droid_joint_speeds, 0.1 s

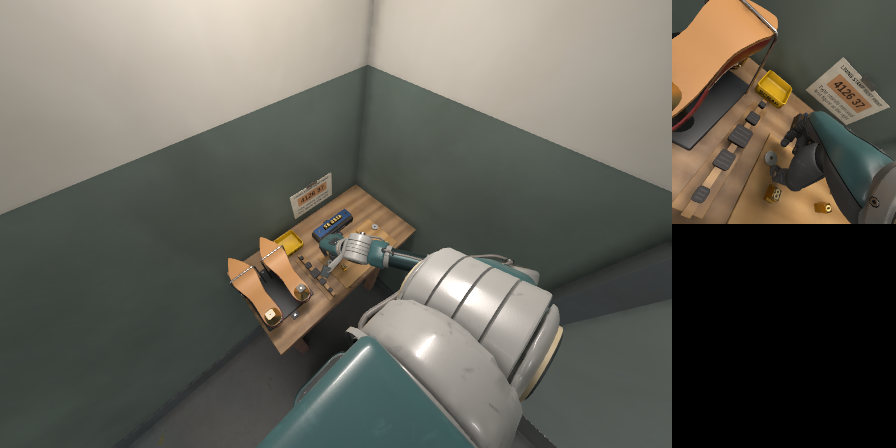R joints -21 45 -13 112 15 -45 35, 383 -274 857, 0 0 -100, 100 0 0, 19, tips 15 22 124, 15 70 125, 6 43 73, -10 40 66, -22 39 59. Torso joints 870. Base. Head -42 55. Camera 104 -53 1581, 43 -38 -82, -67 -74 0

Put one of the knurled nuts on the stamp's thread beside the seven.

[0.01, -0.02, -0.02, -0.04, -0.01, 0.03, -0.01, 0.78, 0.000, 0.000, 0.000, 0.000, 0.000, 0.000, 0.000, 0.000, 0.000, 0.000, 0.000, 0.000, 0.000, 0.000, 0.000, 0.000, 0.000, 0.000, 0.00, 0.00, 0.00]
